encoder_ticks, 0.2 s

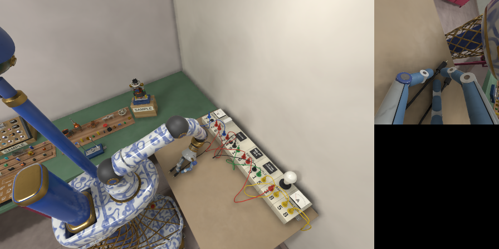R joints 7 65 19 93 -21 75 -109, 354 19 19, -73 -17 -66, -52 77 37, 19, tips 0 -16 146, 15 9 147, -15 9 147. Torso joints 587. Base. Camera 235 -506 1052, 24 60 -76, 88 -47 -10
2125,2789,2263,3108,1813,2901,810,19,0,-16,146,15,9,147,-15,9,147,587,0,0,2048

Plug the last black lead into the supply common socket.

2125,2793,2263,3107,1812,2897,809,9,0,-12,147,11,6,147,-11,7,147,587,0,0,2048
